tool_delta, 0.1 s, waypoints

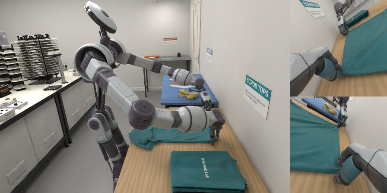R 406 741 1093, 1 100 2, 48 -2 88, 40, tips 20 26 154, 30 86 155, 5 87 155. L 488 728 1517, 9 99 -14, -25 16 95, 0, tips 20 -50 154, 30 -63 155, 7 -61 154. Base. Camera 763, -2 35 94, 100 7 0

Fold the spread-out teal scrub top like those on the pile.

R502500505500500500493t501505500i500496500m500496500 L500499499t507462481i498526487m499512493 B499500500
